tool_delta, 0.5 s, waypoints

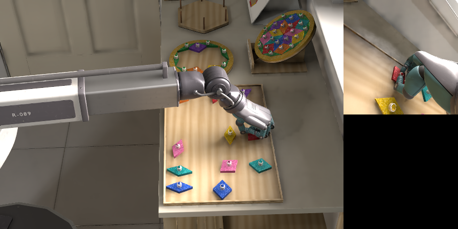R 182 1144 1128, 0 100 0, 100 0 -8, 0, tips 18 34 103, 19 58 103, 7 36 84, -9 31 76, -18 32 68. Camera 1154, -3 68 73, 100 4 0

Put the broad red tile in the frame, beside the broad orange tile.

R502499481500500499501t500502499i500497499m500498494r500498493l501499495
